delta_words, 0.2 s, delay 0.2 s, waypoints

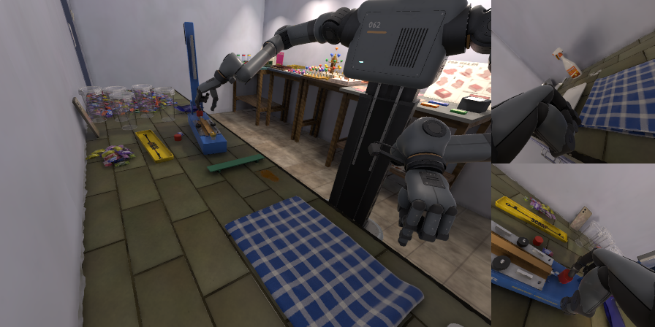R -169 295 1008, -9 99 10, -98 -8 -16, 25, tips 17 18 124, 26 73 124, 6 44 75, -13 40 67. L 321 322 293, -11 94 -32, 31 34 89, 0, tips 24 -44 81, 24 -47 124, 6 -44 75, -13 -41 67. Base. Camera 395, 2 50 87, 100 -4 0

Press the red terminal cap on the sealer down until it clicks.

R right 3 down 16 tipright 3 open 2t500500500i501505502m500500500r500500499 L left 4 down 1 tipaway 0t500500500i500501500m500500501r500500500 B500500500
